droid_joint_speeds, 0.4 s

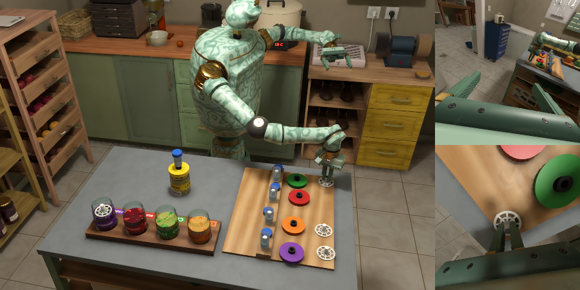R joints 72 19 -64 53 96 -109 -26, 609 -205 40, 0 0 -100, -100 0 0, 12. L joints -44 73 52 114 -57 54 -76, 434 376 265, 60 -72 -34, -76 -65 1, 110. Torso joints 339. Base. Camera 939 -1508 1125, -45 68 -58, 84 53 -3

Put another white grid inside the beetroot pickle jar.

[-0.02, 0.46, 0.03, 0.70, 0.33, -0.32, 0.37, 1.00, 0.00, 0.00, 0.00, 0.00, 0.00, 0.00, 0.00, 0.00, 0.000, 0.000, 0.000, 0.000]
